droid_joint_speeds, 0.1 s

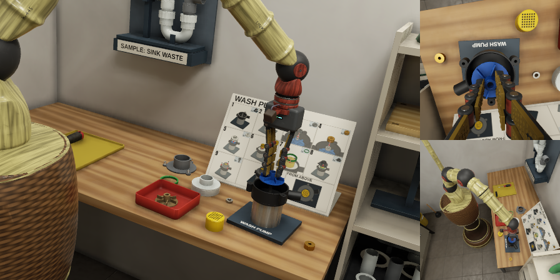R joints 49 36 27 68 0 48 -38, 488 -519 175, 0 0 -100, 18 98 0, 18. Torso joints 309. Base. Camera -635 -738 666, 88 32 -36, 38 -92 11

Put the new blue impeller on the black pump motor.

[0.00, 0.03, 0.01, -0.01, 0.00, -0.03, 0.00, 0.89, 0.000, 0.000, 0.000, 0.00]
